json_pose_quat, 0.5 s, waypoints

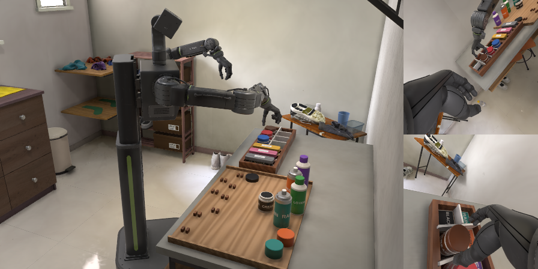R 601 8 107, 0 1 -100, 97 25 0, 67, tips 13 -1 105, 20 79 106, 5 79 106, -8 34 54, -18 33 50. L 429 333 272, 0 -1 -100, -71 71 -1, 15, tips 13 -25 105, 20 -53 105, 5 -54 105, -9 -34 55, -18 -33 50. Base. Camera -16 -1639 734, 15 92 -37, 99 -16 0
{"right": {"position": [0.601, 0.008, 0.107], "rotation": [0.003, -0.612, -0.791, -0.002], "gripper": 0.067, "thumb": [0.013, -0.001, 0.105], "index": [0.020, 0.079, 0.106], "middle": [0.005, 0.079, 0.106], "ring": [-0.008, 0.034, 0.054], "little": [-0.018, 0.033, 0.050]}, "left": {"position": [0.429, 0.333, 0.272], "rotation": [0.000, 0.384, -0.923, 0.003], "gripper": 0.015, "thumb": [0.013, -0.025, 0.105], "index": [0.020, -0.053, 0.105], "middle": [0.005, -0.054, 0.105], "ring": [-0.009, -0.034, 0.055], "little": [-0.018, -0.033, 0.050]}, "base": [0.000, 0.000, 0.000]}

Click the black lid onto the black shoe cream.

{"right": {"position": [0.514, -0.154, 0.133], "rotation": [0.003, -0.611, -0.791, -0.001], "ring": [-0.008, 0.034, 0.055], "little": [-0.017, 0.033, 0.050]}, "left": {"position": [0.429, 0.332, 0.273], "thumb": [0.012, -0.025, 0.104]}}
